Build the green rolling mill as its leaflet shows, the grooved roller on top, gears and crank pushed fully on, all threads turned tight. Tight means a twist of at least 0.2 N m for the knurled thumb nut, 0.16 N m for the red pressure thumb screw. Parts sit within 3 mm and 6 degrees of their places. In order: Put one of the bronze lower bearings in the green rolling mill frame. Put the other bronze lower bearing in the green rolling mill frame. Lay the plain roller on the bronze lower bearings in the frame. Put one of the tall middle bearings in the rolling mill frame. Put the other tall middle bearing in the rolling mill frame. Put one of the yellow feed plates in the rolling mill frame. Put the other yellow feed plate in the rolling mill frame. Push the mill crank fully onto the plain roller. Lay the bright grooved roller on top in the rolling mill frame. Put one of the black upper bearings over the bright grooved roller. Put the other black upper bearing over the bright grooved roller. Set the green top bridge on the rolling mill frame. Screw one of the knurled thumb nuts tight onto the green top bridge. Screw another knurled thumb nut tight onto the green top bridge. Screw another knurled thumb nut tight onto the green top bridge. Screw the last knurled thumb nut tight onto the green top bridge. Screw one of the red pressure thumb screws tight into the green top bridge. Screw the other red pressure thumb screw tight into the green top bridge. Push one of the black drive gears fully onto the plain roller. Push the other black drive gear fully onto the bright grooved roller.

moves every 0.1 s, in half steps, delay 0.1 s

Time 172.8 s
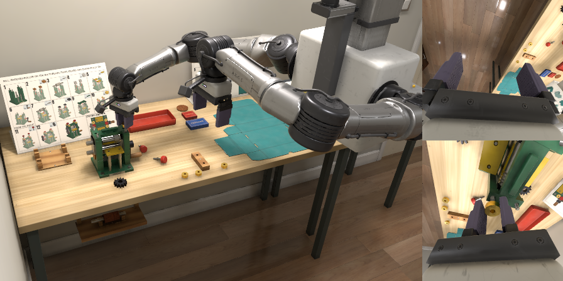C533 R436712603501600501417500555025e498652654 L510646512500600500443500582094e562611450

R500512500
R499512498
R499512498
R500500500
hold
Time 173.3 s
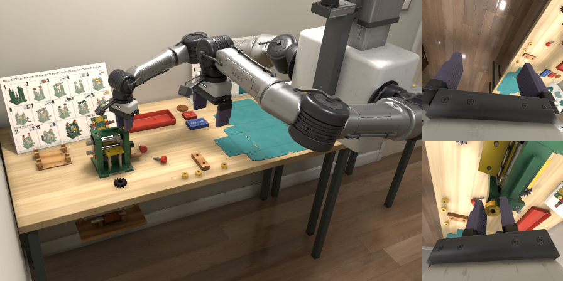C533 R436715603501600501417500555025e498653654 L510646512500600500443500582094e562611450

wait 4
R498500501
R498502501
R500504500501500502500
R500506500
hold
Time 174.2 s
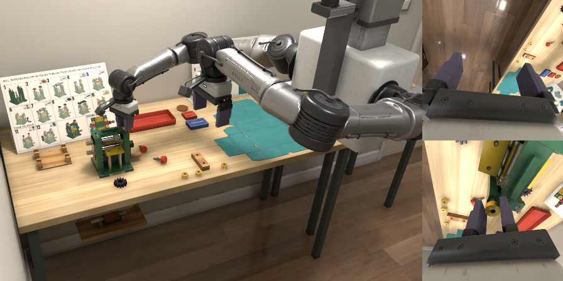C533 R436715603501600501417500555025e498653654 L510646512500600500443500582094e562611450

R498504501
R497506500
R498506501
R498506501
hold
